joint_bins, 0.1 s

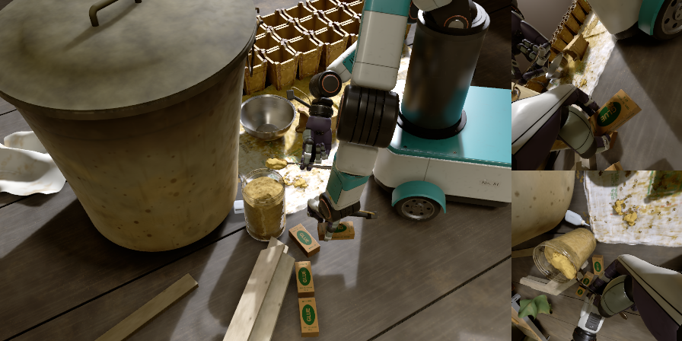R joints 16 1 -49 81 35 -39 114, 306 238 210, 0 100 -8, 4 -8 -100, 0, tips 15 41 121, 23 54 121, 6 54 122, -8 29 64, -17 31 56. L joints 32 61 -88 78 36 14 -25, 237 340 86, 10 14 -98, -25 96 11, 36, tips 15 -19 122, 24 -71 123, 6 -71 122, -8 -28 65, -16 -31 57. Torso joints 6. Camera 182 1193 1204, 18 -67 -72, -98 -22 -4

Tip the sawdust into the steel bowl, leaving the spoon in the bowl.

135 124 120 123 125 126 143 0 128 128 128 128 128 128 128 128 128 128 128 128 128 128 128 128 128 129 129 128 128 128 60 128 128 128 128 128 128 128 128 128 128 128 128 128 128 128 127
